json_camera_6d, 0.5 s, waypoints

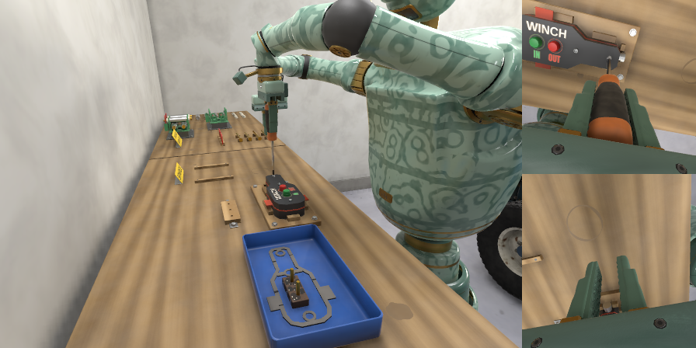R 32 -146 1020, 5 93 35, 98 -12 18, 18. L 29 -130 824, 5 94 35, -20 -33 92, 29. Base. Camera 375, -5 -93 -35
{"right": {"position": [0.032, -0.146, 1.020], "rotation": [-0.208, -0.334, 0.919, 0.977, -0.123, 0.176], "gripper": 0.018}, "left": {"position": [0.029, -0.130, 0.824], "rotation": [-0.978, 0.116, -0.174, -0.204, -0.334, 0.920], "gripper": 0.029}, "base": [0.000, 0.000, 0.000]}

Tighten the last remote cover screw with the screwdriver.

{"right": {"position": [0.033, -0.146, 1.020], "rotation": [-0.208, -0.334, 0.919, 0.977, -0.122, 0.176], "gripper": 0.018}, "left": {"position": [0.029, -0.124, 0.827], "rotation": [-0.967, 0.133, -0.218, -0.250, -0.327, 0.911], "gripper": 0.000}, "base": [0.000, 0.000, 0.000]}
